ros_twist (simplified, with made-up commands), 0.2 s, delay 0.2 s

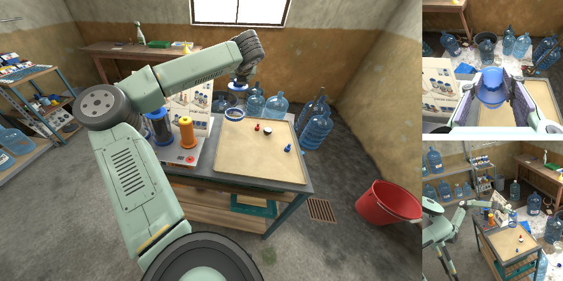R 853 -206 289, 76 -18 -63, -24 -97 0, 40. Camera 237 -10 557, 70 -9 -70, -12 -99 0

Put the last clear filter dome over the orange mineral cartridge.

twist: {linear: {x: -0.082, y: 0.190, z: 0.107}, angular: {x: 0.00, y: 0.01, z: 0.09}}
gripper: {position: 0.030}
